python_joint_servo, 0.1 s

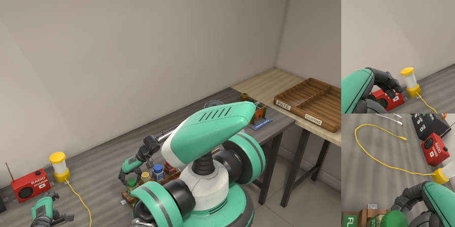R joints 98 31 -101 114 70 -48 33, 403 69 103, -2 -1 -100, 51 86 -2, 35, tips 15 21 124, 24 71 125, 6 72 125, -10 42 56, -22 42 51. L joints 98 127 -98 125 142 -32 -42, 372 403 219, 41 -44 -80, -86 10 -50, 60, tips 15 -9 124, 24 -84 126, 6 -84 125, -10 -40 66, -22 -39 60. Torso joints 281. Base. Camera -464 542 1130, 64 -52 -56, -63 -77 0
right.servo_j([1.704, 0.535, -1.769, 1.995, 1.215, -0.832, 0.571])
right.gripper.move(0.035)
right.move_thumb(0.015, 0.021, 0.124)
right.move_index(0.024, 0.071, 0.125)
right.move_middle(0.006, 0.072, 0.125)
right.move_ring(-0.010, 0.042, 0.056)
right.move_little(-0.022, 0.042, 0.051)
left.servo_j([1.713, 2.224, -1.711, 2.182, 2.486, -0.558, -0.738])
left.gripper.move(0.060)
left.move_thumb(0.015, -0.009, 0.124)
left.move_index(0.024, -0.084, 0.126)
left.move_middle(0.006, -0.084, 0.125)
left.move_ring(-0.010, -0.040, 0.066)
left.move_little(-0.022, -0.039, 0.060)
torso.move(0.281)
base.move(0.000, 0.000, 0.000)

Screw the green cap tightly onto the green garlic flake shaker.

right.servo_j([1.684, 0.463, -1.757, 2.059, 0.926, -1.109, 1.181])
right.gripper.move(0.020)
right.move_thumb(0.019, 0.059, 0.110)
right.move_index(0.021, 0.051, 0.119)
right.move_middle(0.006, 0.053, 0.118)
left.servo_j([1.712, 2.224, -1.710, 2.181, 2.486, -0.557, -0.737])
left.move_ring(-0.010, -0.041, 0.065)
left.move_little(-0.021, -0.039, 0.060)
